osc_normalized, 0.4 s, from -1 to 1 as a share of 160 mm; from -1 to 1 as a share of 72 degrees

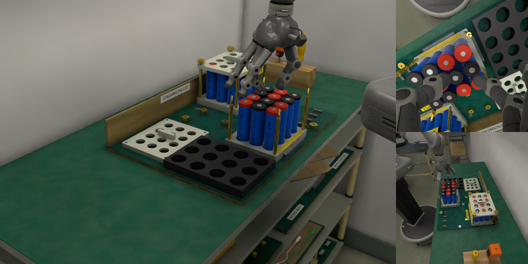R 473 125 203, 1 4 -100, 11 99 4, 37, tips 0 -31 175, 30 99 174, 0 29 178, -30 104 172. Base. Camera -393 843 623, 77 -45 -45, -50 -87 2

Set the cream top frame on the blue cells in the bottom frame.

[0.305, -0.074, 0.222, -0.002, -0.001, 0.359, 0.48, 0.000, -0.007, 0.003, 0.000, 0.082, -0.066, 0.000, 0.006, 0.000, 0.000, 0.024, -0.025, 0.000, 0.000, 0.000]
